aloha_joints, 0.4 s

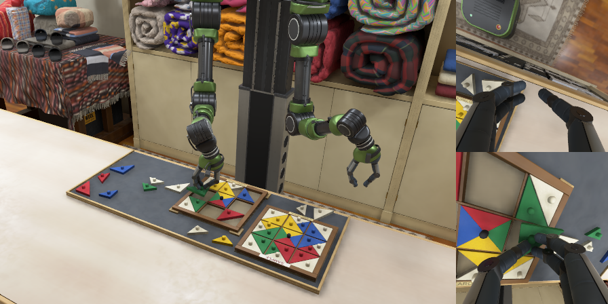R joints -28 24 79 26 -106 101, 524 27 978, 2 -29 -96, 44 -86 27, 2, tips 0 -11 145, 12 12 147, -12 5 145. L joints 48 0 120 -33 -95 -132, 300 552 1037, 0 0 -100, -28 96 0, 20, tips 0 19 146, 12 -18 146, -12 -18 146. Torso joints 753. Base. Camera 1616 678 1809, -79 -40 -48, -46 89 3
[0.834, -0.004, 2.098, -0.584, -1.658, -2.300, 0.16, 0.000, 0.019, 0.146, 0.012, -0.018, 0.146, -0.012, -0.018, 0.146, -0.492, 0.422, 1.371, 0.446, -1.851, 1.759, 0.02, 0.000, -0.011, 0.145, 0.012, 0.012, 0.147, -0.012, 0.005, 0.145, 0.753, 0.000, 0.000, 0.000]

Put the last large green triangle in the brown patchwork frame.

[0.836, -0.004, 2.097, -0.582, -1.657, -2.301, 0.16, 0.000, 0.018, 0.145, 0.012, -0.019, 0.146, -0.012, -0.019, 0.146, -0.456, 0.437, 1.310, 0.556, -1.773, 1.918, 0.00, 0.000, -0.006, 0.144, 0.012, 0.006, 0.145, -0.012, 0.006, 0.145, 0.753, 0.000, 0.000, 0.000]
